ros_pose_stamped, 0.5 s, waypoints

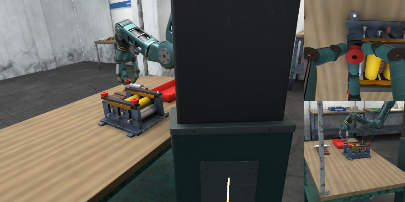R 399 329 149, 0 0 -100, -89 -46 0, 27, tips 0 -21 152, 19 11 152, -19 11 152. Base. Camera -551 96 411, 92 13 -36, 10 -99 -9
pose: {position: {x: 0.3992, y: 0.3293, z: 0.1488}, orientation: {x: 0.856, y: -0.518, z: 0.003, w: 0.001}}
gripper: {position: 0.0269}
thumb: {thumb_x: 0.0000, thumb_y: -0.0211, thumb_z: 0.1516}
index: {index_x: 0.0188, index_y: 0.0109, index_z: 0.1519}
middle: {middle_x: -0.0195, middle_y: 0.0112, middle_z: 0.1520}
base: {forward: 0.0000, left: 0.0000, turn_left: 0.000}

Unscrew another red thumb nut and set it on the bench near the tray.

pose: {position: {x: 0.4283, y: 0.2419, z: 0.1439}, orientation: {x: 0.776, y: -0.631, z: 0.001, w: -0.002}}
gripper: {position: 0.0121}
thumb: {thumb_x: 0.0000, thumb_y: -0.0131, thumb_z: 0.1480}
index: {index_x: 0.0068, index_y: 0.0044, index_z: 0.1461}
middle: {middle_x: -0.0072, middle_y: 0.0037, middle_z: 0.1461}
base: {forward: -0.0001, left: 0.0000, turn_left: 0.000}
